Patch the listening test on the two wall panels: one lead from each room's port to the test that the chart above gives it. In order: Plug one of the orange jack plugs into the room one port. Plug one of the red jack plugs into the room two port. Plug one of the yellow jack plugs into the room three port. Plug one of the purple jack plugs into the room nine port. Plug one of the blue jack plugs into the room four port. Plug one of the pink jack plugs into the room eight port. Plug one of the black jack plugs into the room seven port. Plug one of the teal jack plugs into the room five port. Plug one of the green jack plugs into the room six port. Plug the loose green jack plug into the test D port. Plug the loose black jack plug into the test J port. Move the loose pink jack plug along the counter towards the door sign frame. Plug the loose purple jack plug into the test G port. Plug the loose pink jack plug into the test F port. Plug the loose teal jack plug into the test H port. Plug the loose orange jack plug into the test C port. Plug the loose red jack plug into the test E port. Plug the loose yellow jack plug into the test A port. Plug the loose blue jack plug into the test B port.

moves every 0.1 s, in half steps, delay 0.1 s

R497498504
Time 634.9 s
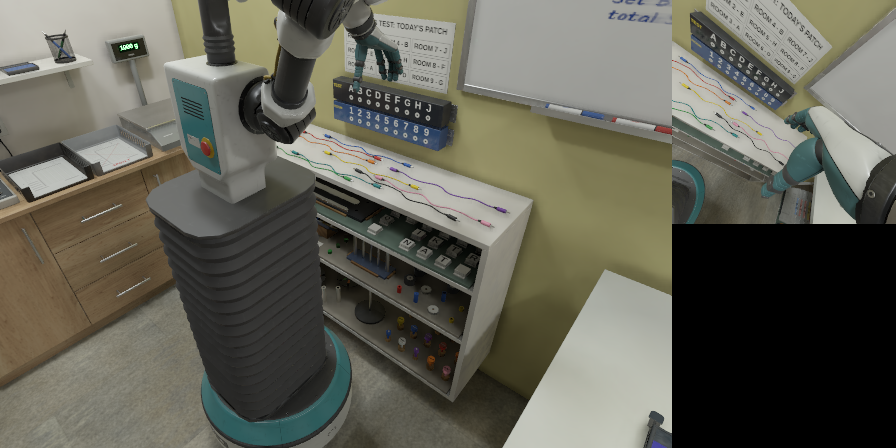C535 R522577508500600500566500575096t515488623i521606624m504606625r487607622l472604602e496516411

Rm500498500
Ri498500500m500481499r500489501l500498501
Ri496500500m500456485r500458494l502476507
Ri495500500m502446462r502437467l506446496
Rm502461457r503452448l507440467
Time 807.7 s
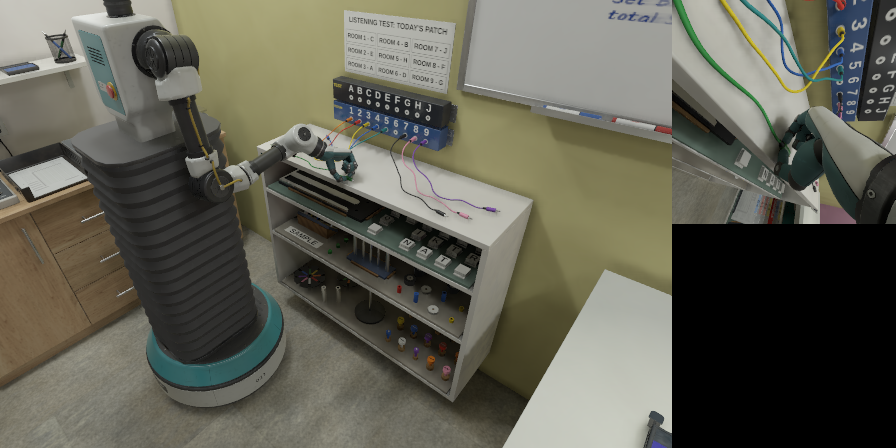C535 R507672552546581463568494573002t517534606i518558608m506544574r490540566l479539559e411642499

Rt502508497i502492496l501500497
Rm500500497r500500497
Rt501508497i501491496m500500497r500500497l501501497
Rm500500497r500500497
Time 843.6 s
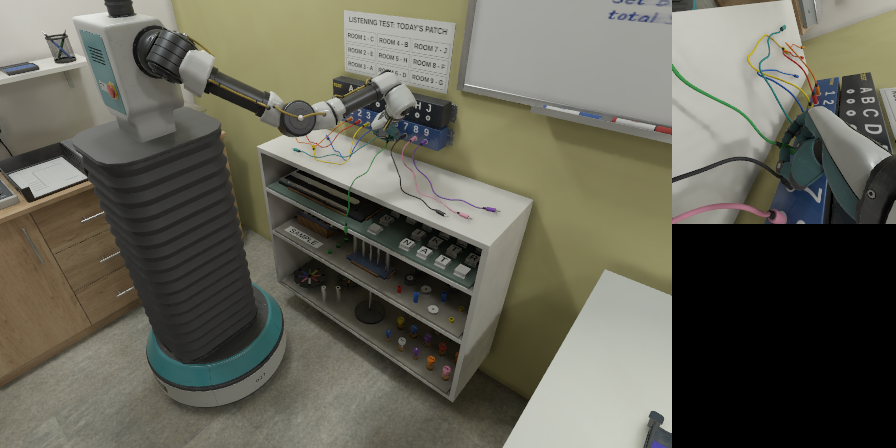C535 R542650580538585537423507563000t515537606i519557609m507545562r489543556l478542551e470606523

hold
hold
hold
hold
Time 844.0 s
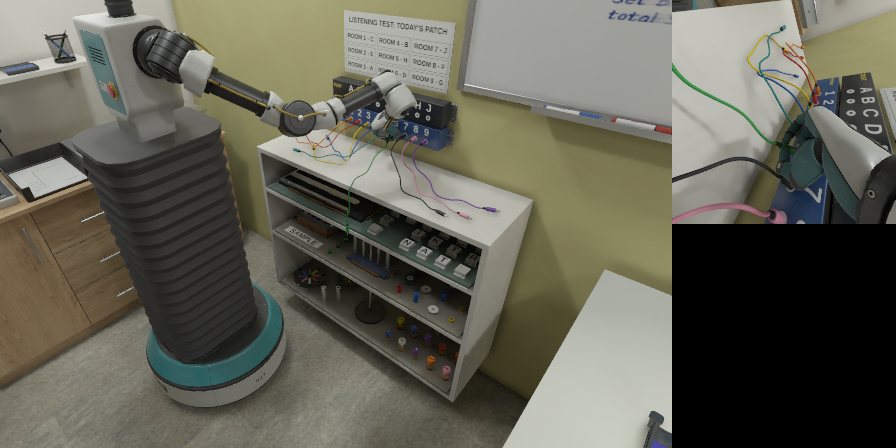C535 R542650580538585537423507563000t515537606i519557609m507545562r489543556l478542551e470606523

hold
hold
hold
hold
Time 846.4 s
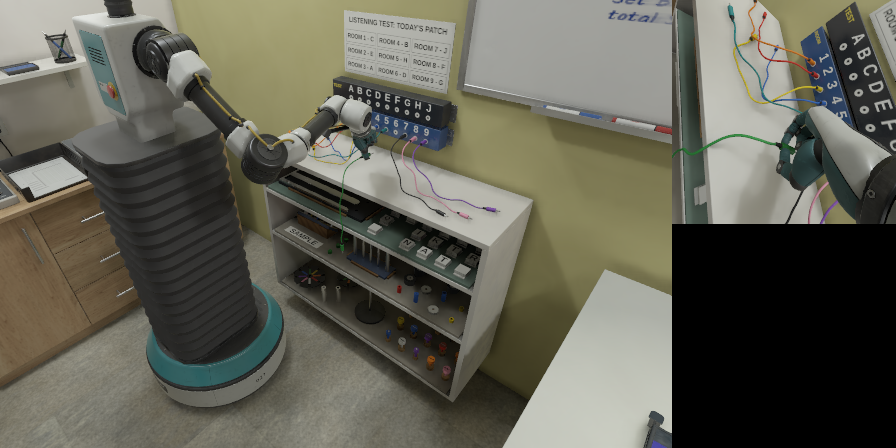C535 R520656557528596504494498600000t515537606i519556609m507545563r490544556l478542551e455612477

R469552474505534511500t503510495i502488493
R477546479505526509500
R486540488503516505500
R494536497
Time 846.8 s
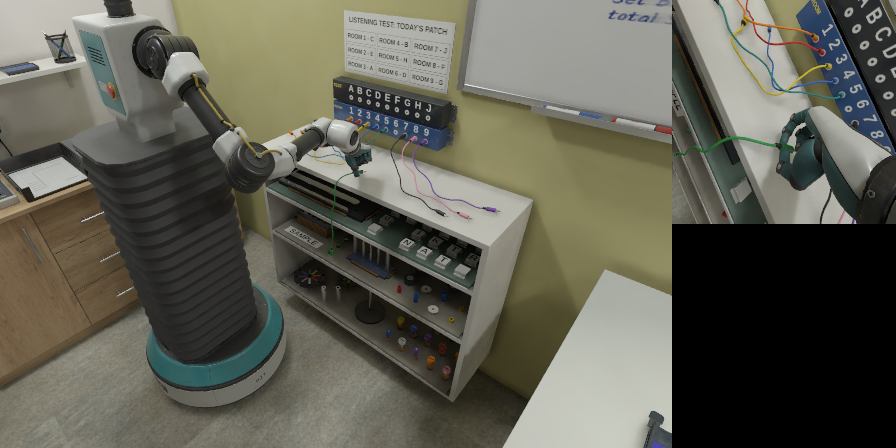C535 R514668551522598502518494598000t515536606i522556609m507545563r490544556l478542551e448614469

R498524502
R500510502
R500502502
Rt504512493i499488492
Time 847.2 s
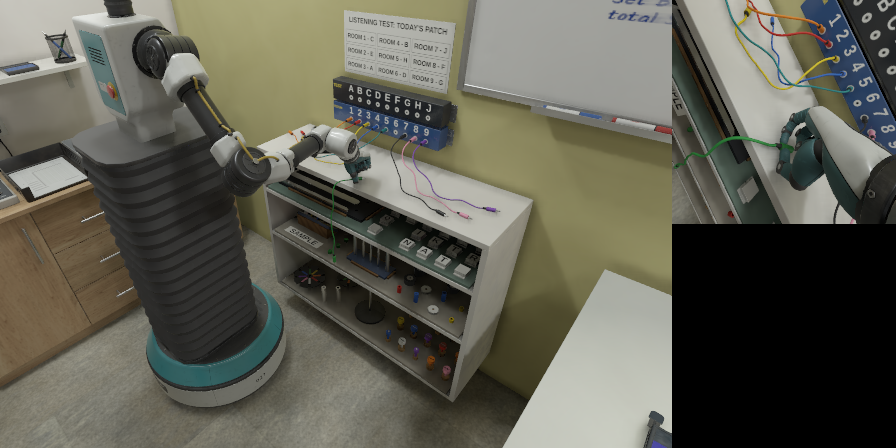C535 R514672551521598502519494598000t515536606i522556609m507545563r490544556l478542551e445618471

Rt504514492i500486491
Rt504516490i500484489
Rt505518489i502482487
Rt505520488i504481486
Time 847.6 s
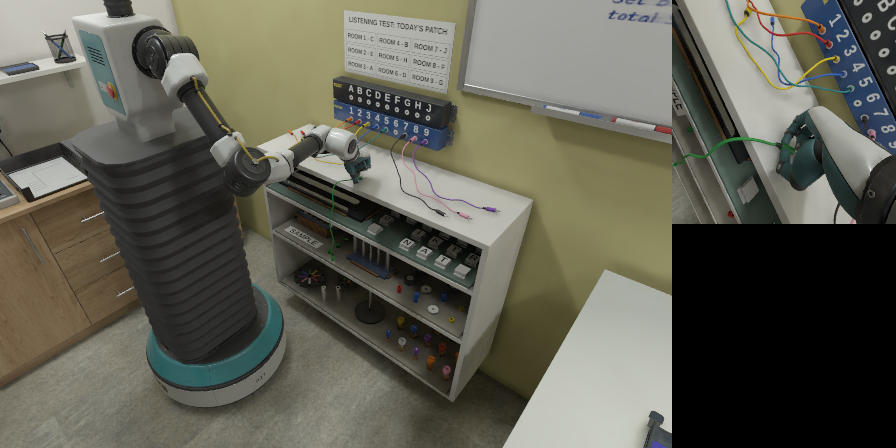C535 R514672551522598502519494598000t515536606i519556609m507545563r490544556l478542551e445618471

Rt505522486i504479484
Rt506522486
hold
Rt506519488i504481486
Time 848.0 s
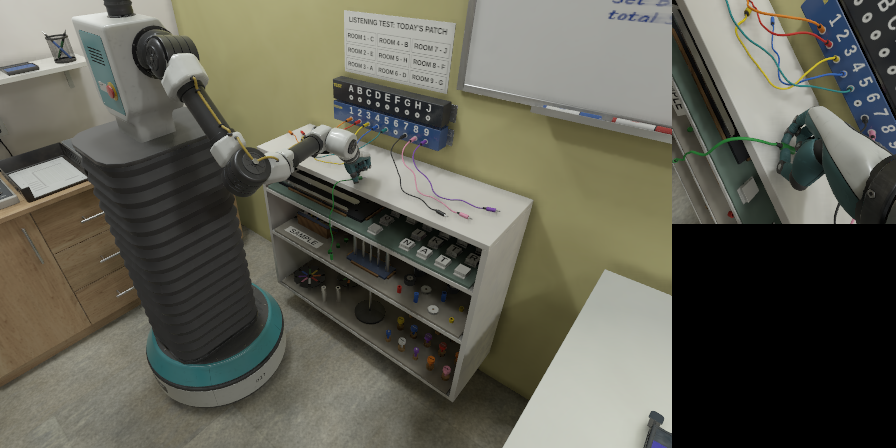C535 R514672551521598502519494598000t515537606i519556609m507545563r490544556l478542551e445618471

Rt506521487i504479485
hold
hold
hold
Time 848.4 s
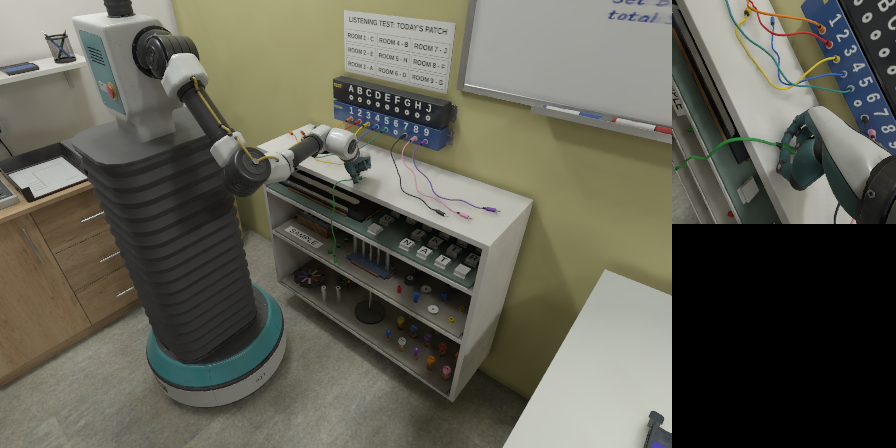C535 R514672551521598502519494598000t515537606i519556609m507545563r490544556l478542551e445618471

hold
hold
hold
hold
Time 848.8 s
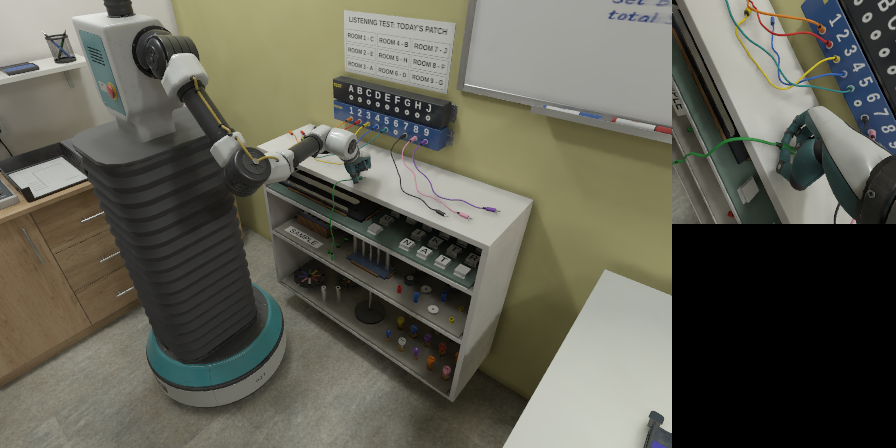C535 R514672551521598502519494598000t515537606i519556609m507545563r490544556l478542551e445618471

hold
Rt504516491i503483489
Rt502506497i501494497
Rt500499500i500501500
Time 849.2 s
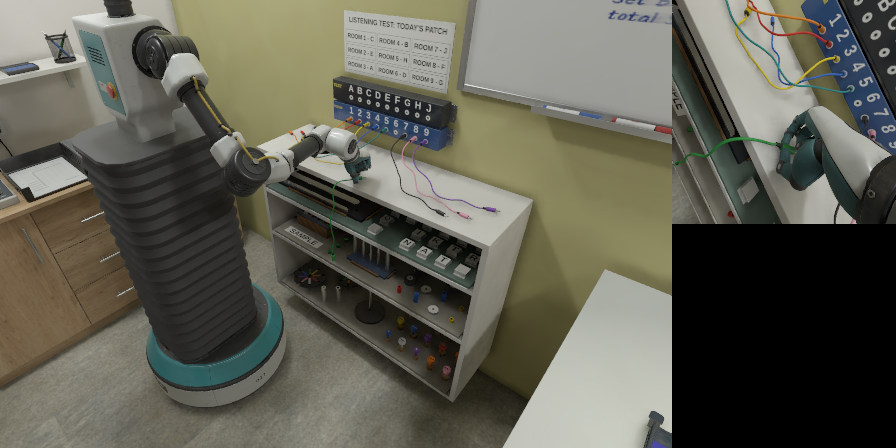C535 R514672551521598502519494598000t515536606i519556609m507545563r490544556l478542551e445618471

Rt500497500i499503500
Rt500496500i499505500
Rt502493501i499509499m500499505r500498503l501498504
Rt503493501m500498507r501496504l500499503
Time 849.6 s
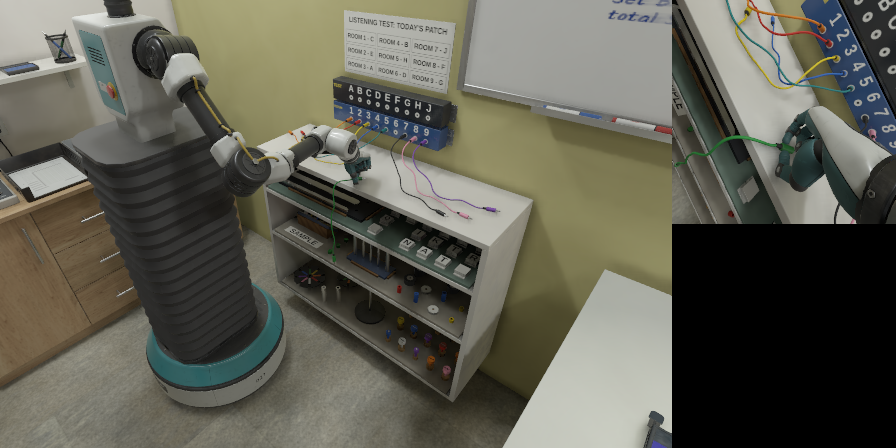C535 R514672551521598502519494598005t514532606i518559608m507545563r490544556l478542551e445618471

R498498502t502499500i499506499m500498508r500499504l501498506
R496496499t502502500i499500500m500500506r500500503l500499503
R493480495i500498500m500500504r500500502l500500503
R491464491498500498500r500500502l500500502
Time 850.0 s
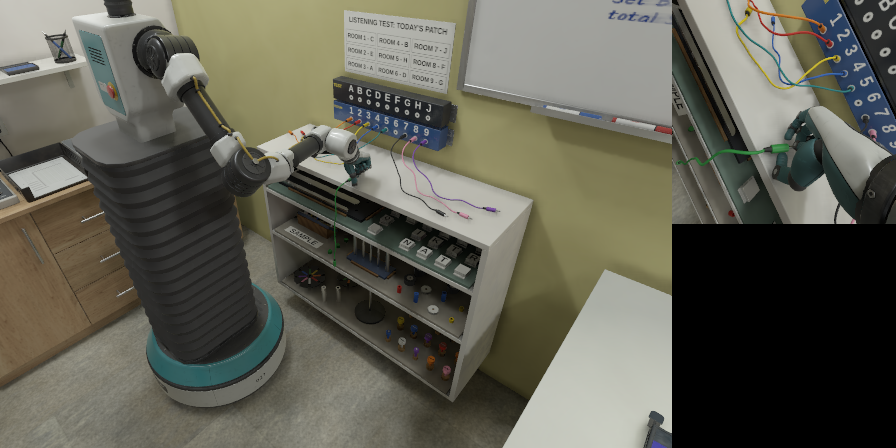C535 R514672551521598502519494598010t517530606i517566608m507543572r490541561l478539556e445618471

R493460495498496488500r500500502
R497464504499490476500i500499500r500500502l501500502
R501476508499486465500r500500502
R501490510495486461500r500500502l501500501
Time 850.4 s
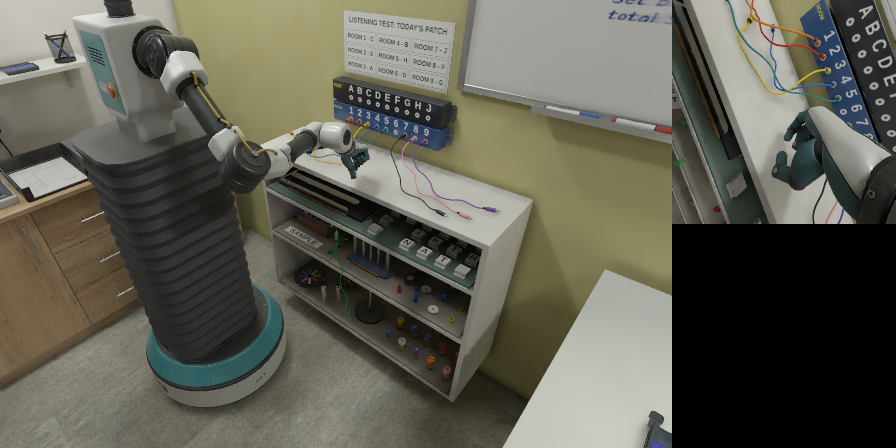C535 R514665550533594502513493599008t518531606i518564608m507543573r490541564l479540559e446611465

R499498508495488463500m500500501
R499502506496492469500r500499501
R497508504497494479500r500499501
R498516502498496488500
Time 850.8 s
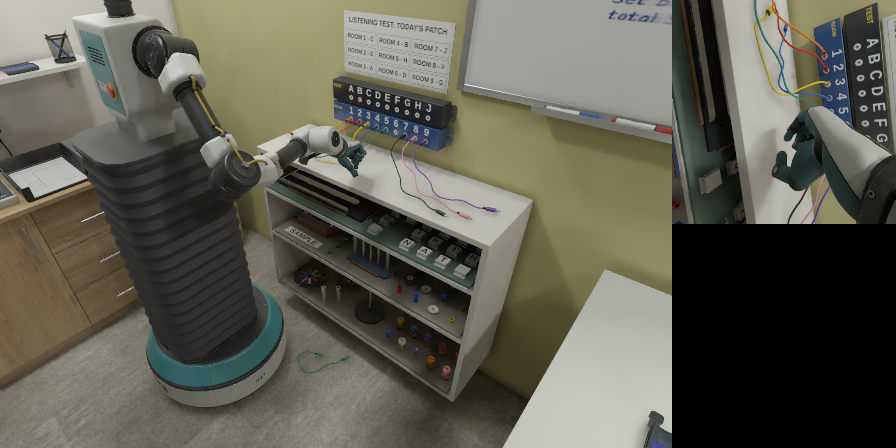C535 R515664551555583503504494600008t518531606i518564608m507543574r490540565l479539559e439617465

R498514502499498494500
R500508502
hold
hold
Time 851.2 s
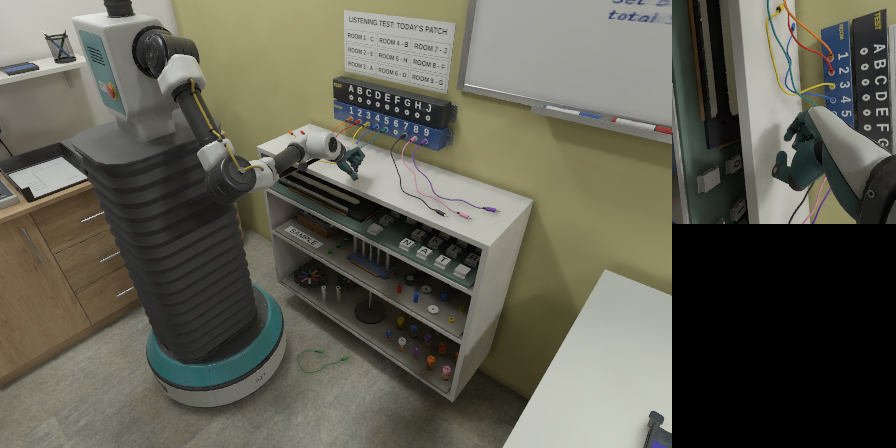C535 R515667551559581503502495600008t518531606i518564608m507543574r490540566l479540559e436621467

R498498502
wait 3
R500498502
R501500504
hold
hold
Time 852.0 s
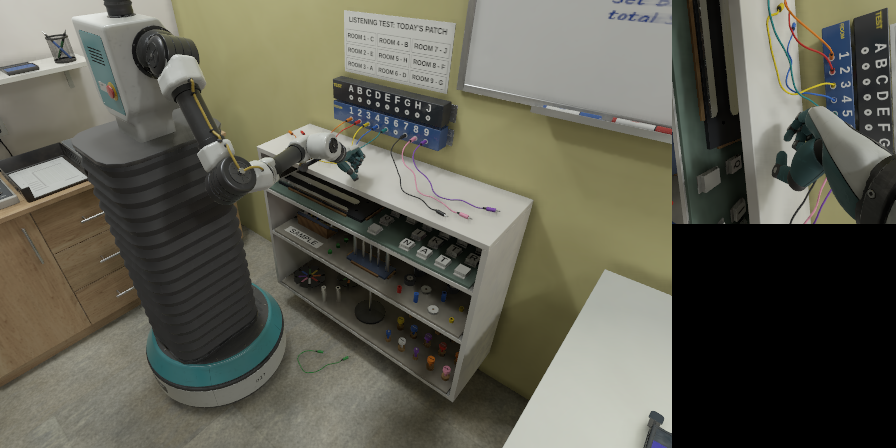C535 R515668552558581503502495600008t518531606i518564608m507543574r490540566l479540559e436621467

hold
R484482510500500498500
R467466520
R448456527
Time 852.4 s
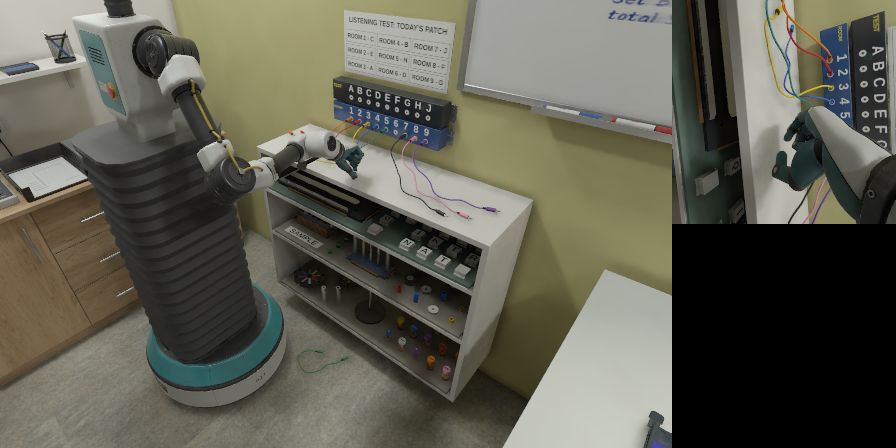C535 R513665553559581503502495600008t518531606i518564608m507543574r490540566l479540559e435621467

R436456527
R434474521
R444496512
R467504508
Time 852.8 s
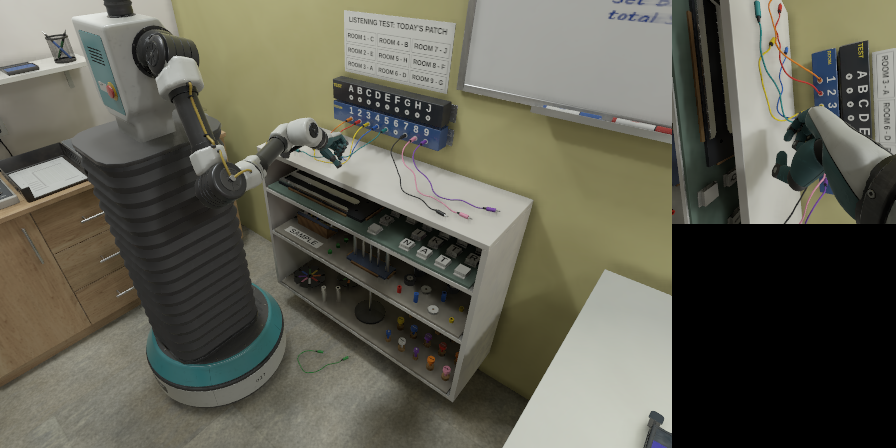C535 R500659557559581503502495600008t518531606i518564608m507543574r490540566l479540559e429625467

hold
R500498502
hold
R496500501500500502500
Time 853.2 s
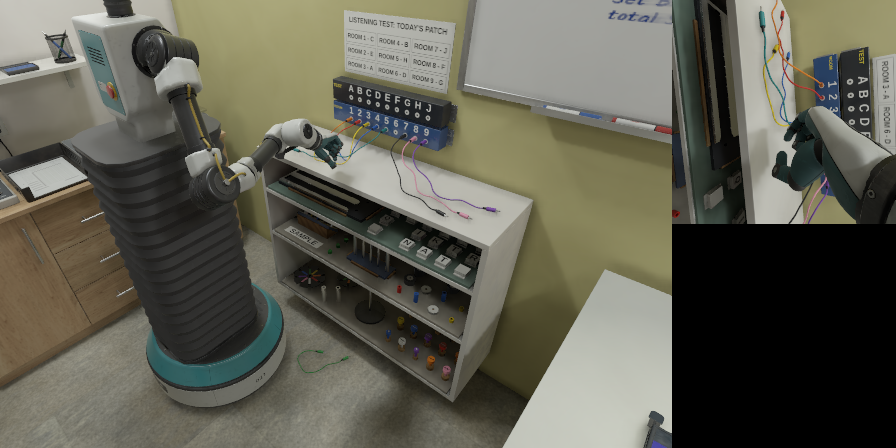C535 R497660558559581503502495600008t518531606i518564608m507543574r490540566l479540559e425627468

R480506497499506508500
R461514489498512516500
R447524475494520525500
R439534461493528533500
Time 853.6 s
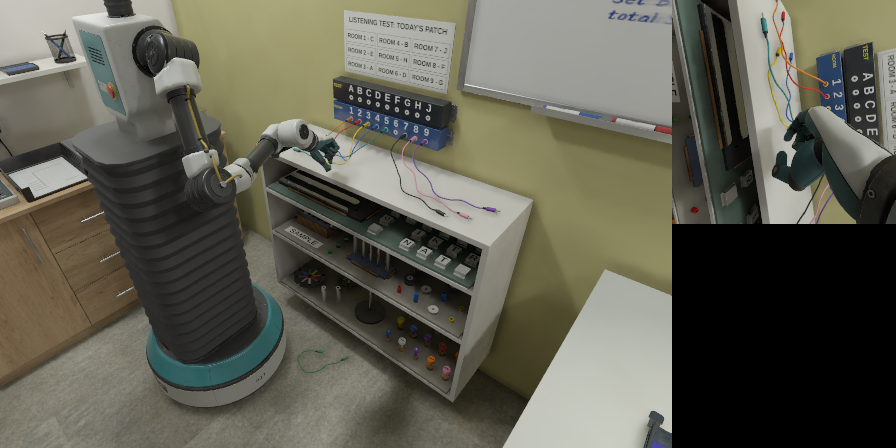C535 R492662555552585499508496600008t518531606i518564608m507543574r490540566l479540559e422628468

R436540453493536537500
R434540451495542540500
R440538453497548538500
R447532458497552536500
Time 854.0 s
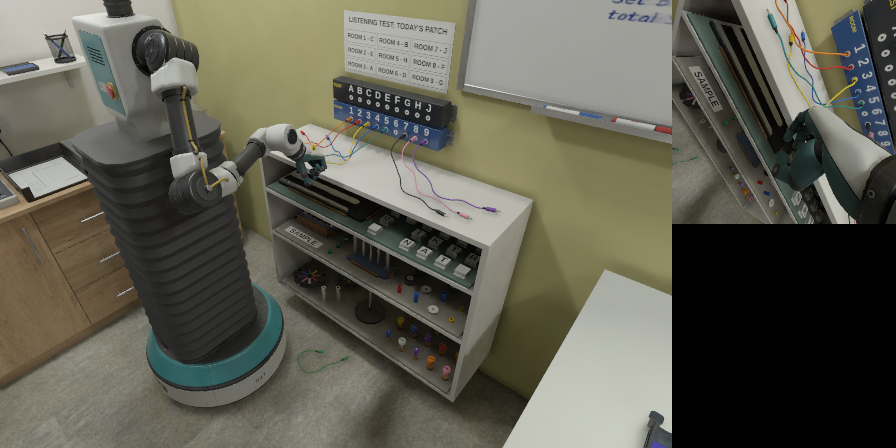C535 R477671544524596484536506593008t518531606i518564608m507543574r490540566l479540559e414627464

R454526469502556533500
R464518481506556529500
R473514494511556526500
R482512502513558522500
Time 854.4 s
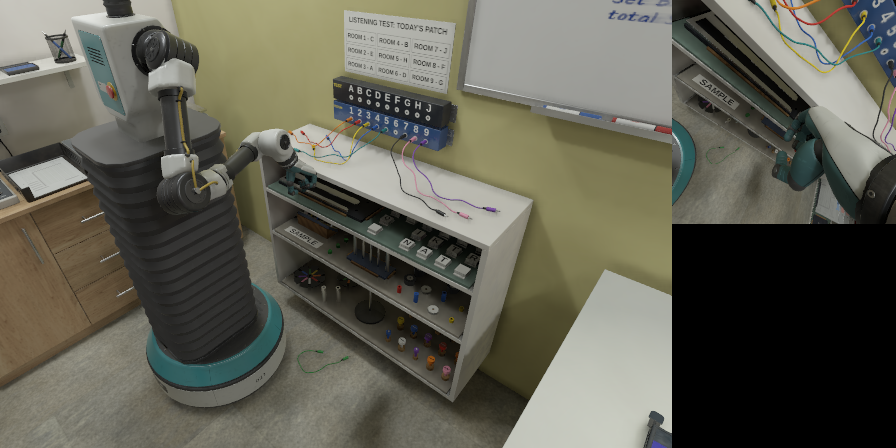C535 R466677537494598484568516572008t518531606i518564608m507543574r490540566l479540559e407627463

R489516505513558520500
R494522503513560520500
R498528500511560520500
R501534496507560519500
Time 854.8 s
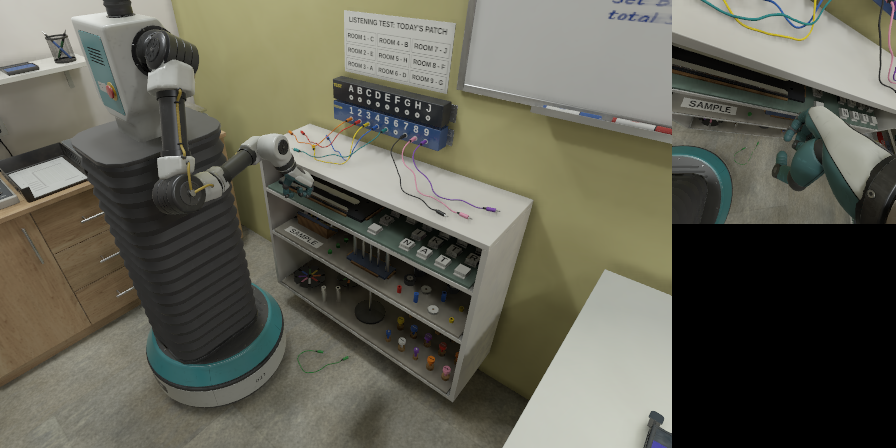C535 R463681538475597501590523538008t518531606i518564608m507543574r490540566l479540559e403629466

R503540492506560517500
R503546490506560517500
R504550488504562517500
R504550488502560516500
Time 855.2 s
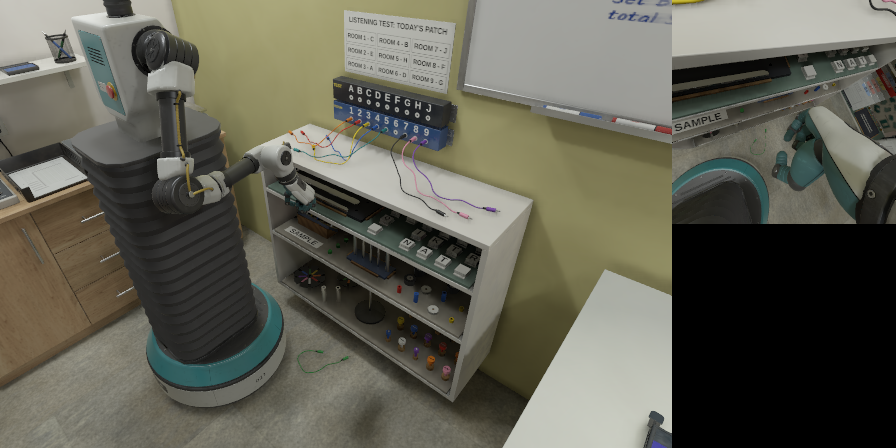C535 R464691536467592519594535497008t518531606i518564608m507543574r490540566l479540559e401632469

R504554486502562514500
R504556484500562512500
R502558484500562512500
R500558484498562512500
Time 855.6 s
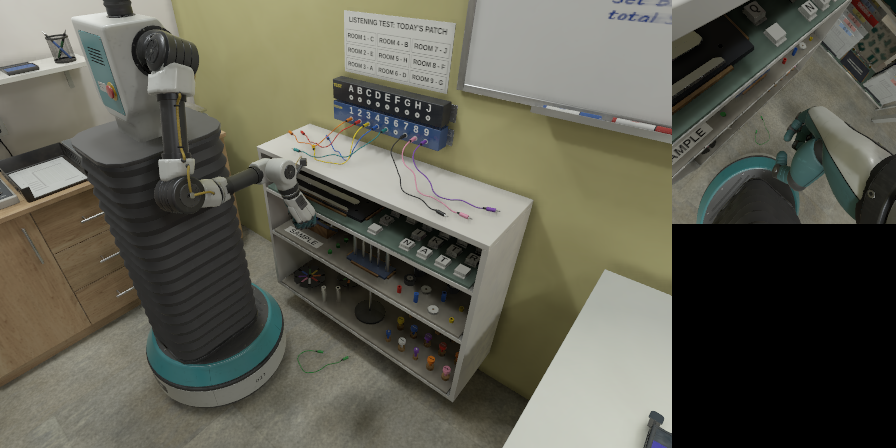C535 R465703533470589535578544456008t518531606i518564608m507543574r490540566l479540559e399635474

R498560484496562512500
R498560484495562509500
R494560483495562509500
R492558485493562507500
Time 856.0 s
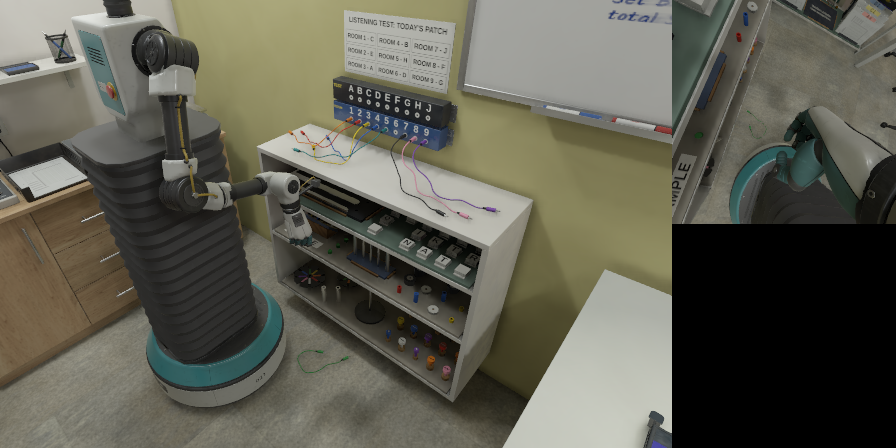C535 R465717530482588545546548425008t518531606i518564608m507543574r490540566l479540559e399638481

R490556486493560507500
R487550488493556505500
R489542492491548505500
R489534494492540503500
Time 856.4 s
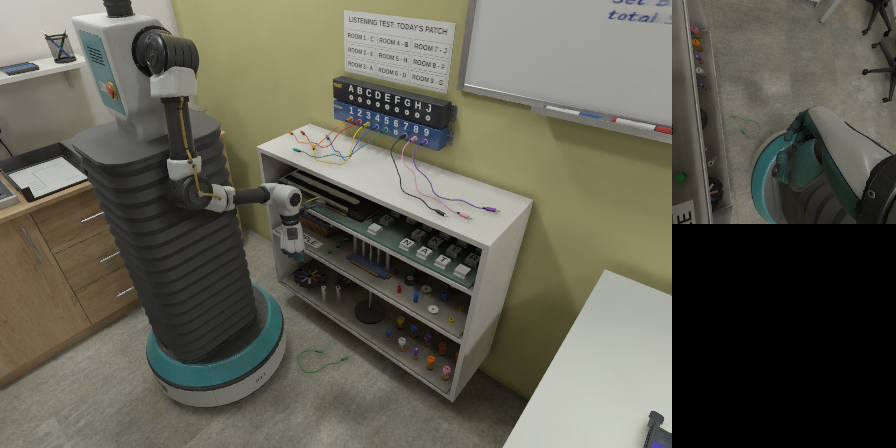C535 R463729526498589545507545411008t518531606i518564608m507543574r490540566l479540559e400640488

R490526497494532501500
R492518497496524501500
R496508499498512502500
hold
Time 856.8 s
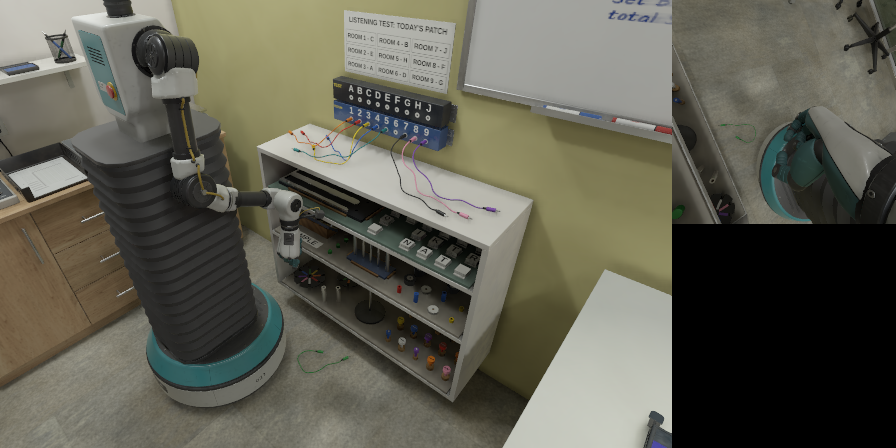C535 R462735525506591541487541410008t518531606i518564608m507543574r490540566l479540559e401642493

hold
hold
R500500502
R498506502e502508500
R498516500e500520498
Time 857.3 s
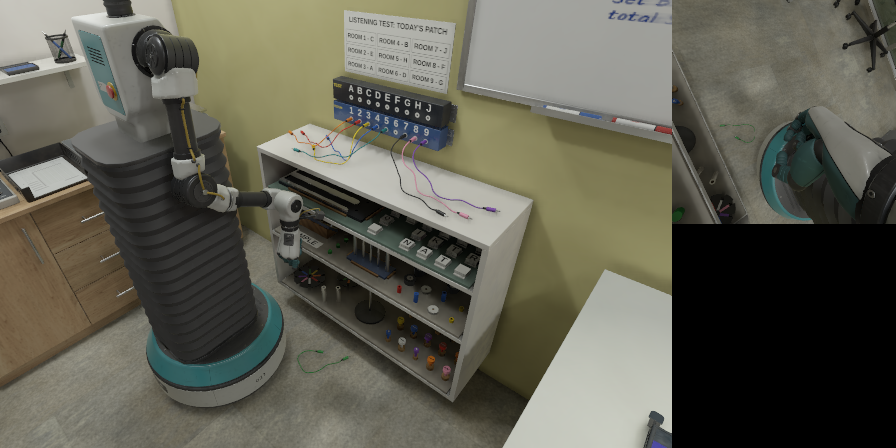C535 R462735525506591541487541410008t518531606i518564608m507543574r490540566l479540559e401642494

R500526500e500532498
R500534500e502540498
R500540502e502542500
R500548502e503544505
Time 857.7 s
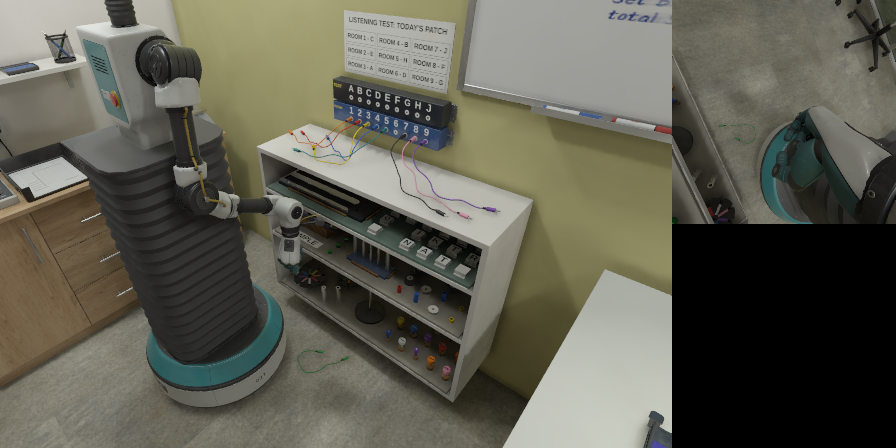C535 R461742525506591541487541410008t518531606i518564608m507543574r490540566l479540559e401648494

R500546502e503544505
R498540500498500500500e502542500
R498536500e502542498
R498538502e502542498
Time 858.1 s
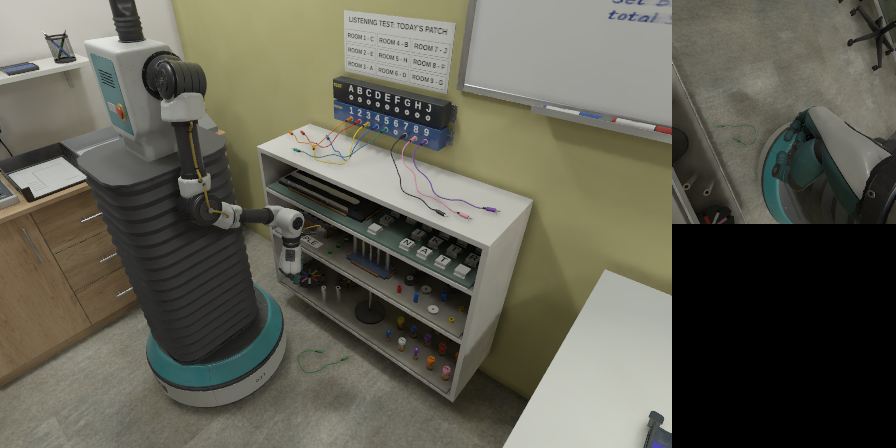C535 R461753525506592540487540409008t518531606i518564608m507543574r490540566l479540559e401657494

R500540500e502542498
R500540500e504542499
R500536502e503540496
R498538502e502540498
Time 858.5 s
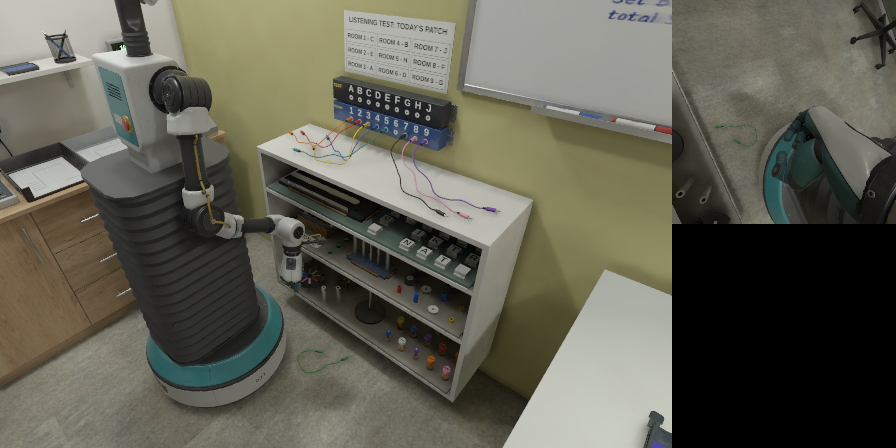C535 R461762524506592540487540409008t518531606i518564608m507543574r490540566l479540559e401666494

R498538500e504540499
R500536500e505540497
R500538500e504540499
R500538500e504540499
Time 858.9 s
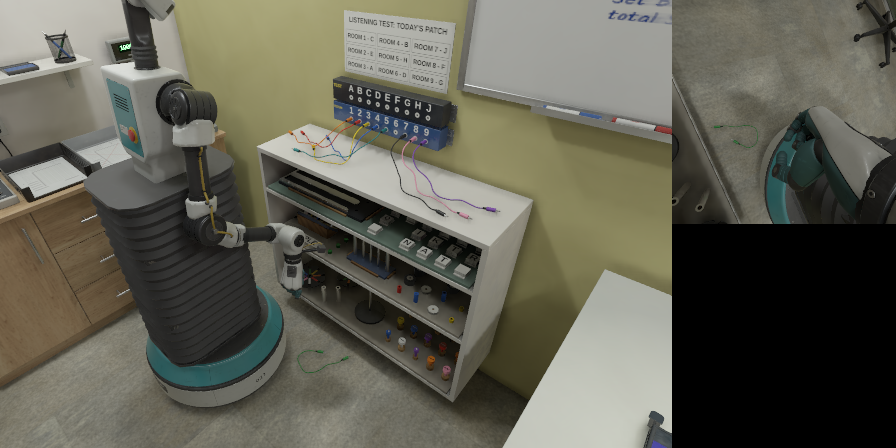C535 R461771524506592540487540409008t518531606i518564608m507543574r490540566l479540559e401675494

R500538502e504540499
R500538500e504540499
R498538500e504540499
R500536502500500500500e504540499
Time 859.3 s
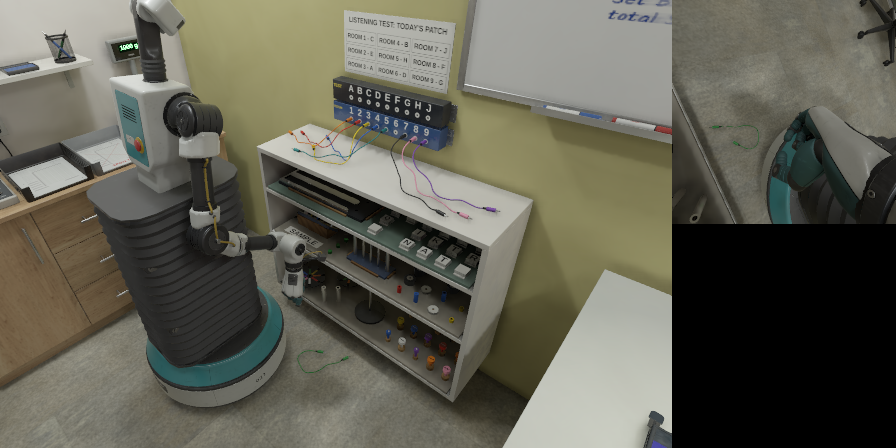C535 R461780524506592540487540409008t518531606i518564608m507543574r490540566l479540559e402684494

R500538502e504540499
R500538500e504540499
R500534500e503538496
R500534500e503540496
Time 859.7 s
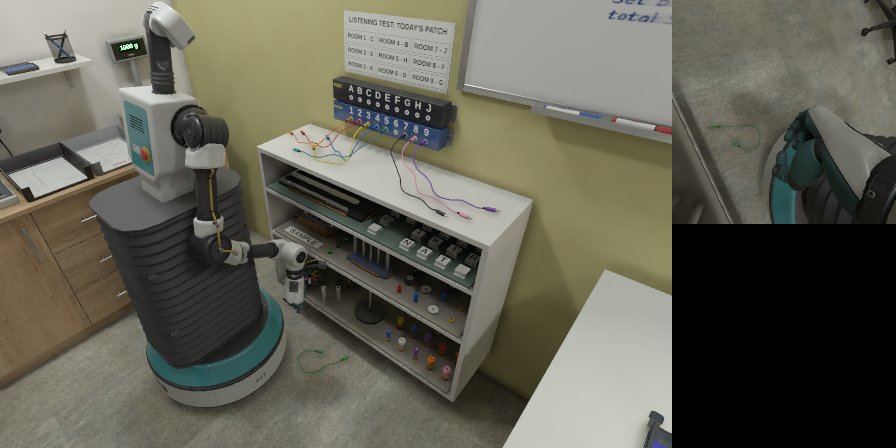C535 R461789524505592540487540409008t518531606i518564608m507543574r490540566l479540559e402692494

R500534500e503540496
R502530502e503538494
R502522502e501536492
R500514502e501524492
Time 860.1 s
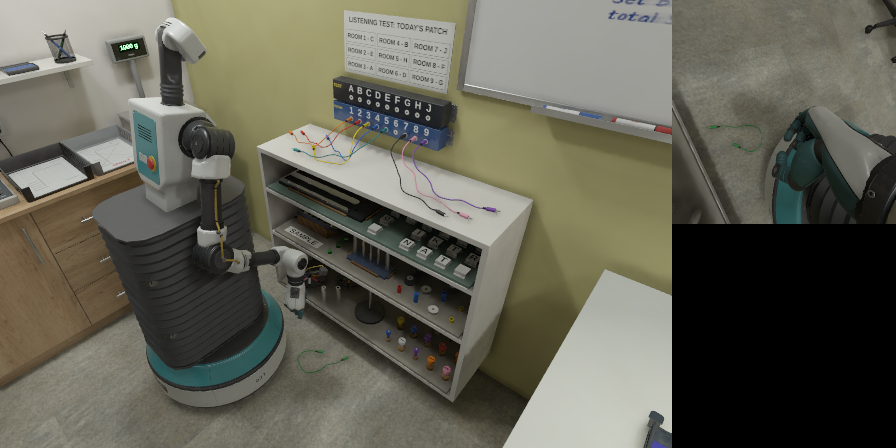C535 R462796525505592540487540409008t518531606i518564608m507543574r490540566l479540559e402701493

R500504502
R502498502502500498500
hold
hold
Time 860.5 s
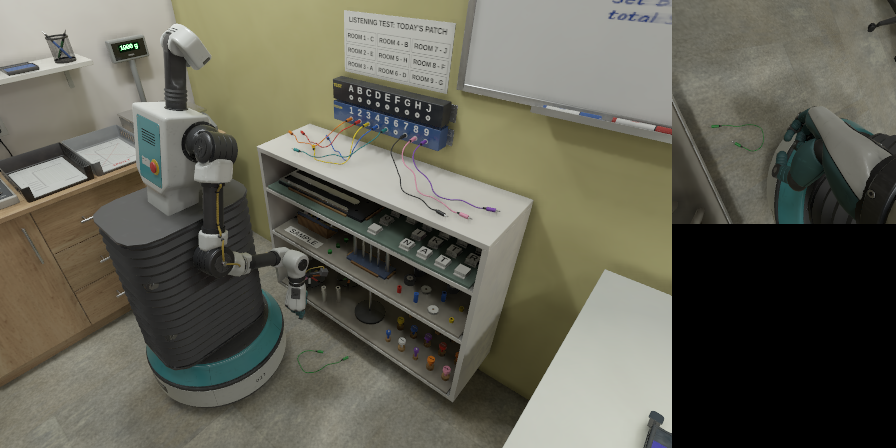C535 R462797525506591541487541410008t518531606i518564608m507543574r490540566l479540559e402704492

hold
hold
R496506499
R494518497498500502500e502518500
R495532495e502534498
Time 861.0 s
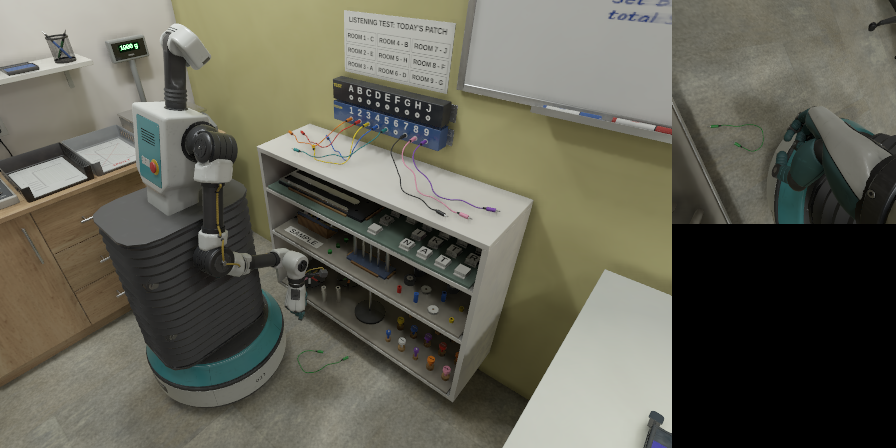C535 R462798525506591541487541410008t518531606i518564608m507543574r490540566l479540559e402704492

R497544495e503544496
R498550498500500500500e504544501
R496550499e504544503
R498542500500500500500e504542501
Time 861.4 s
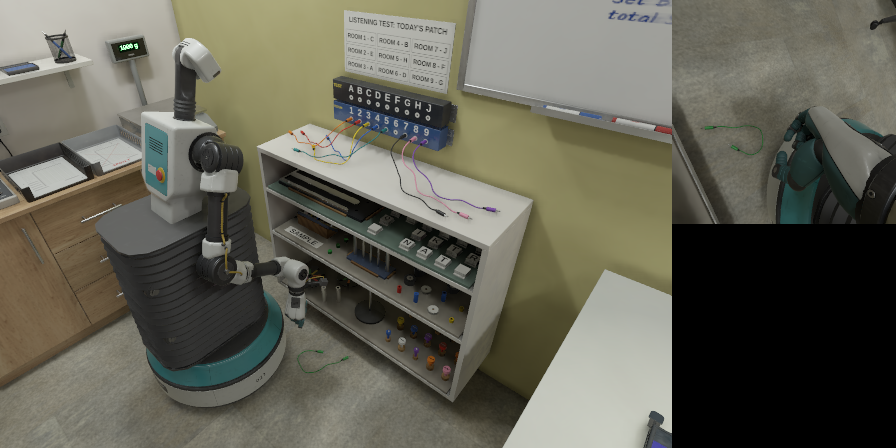C535 R461809524505592539487540409008t518531606i518564608m507543574r490540566l479540559e403712492

R500536500e505540497
R500534500e505540495
R498538500e503542494
R498540500e505544497
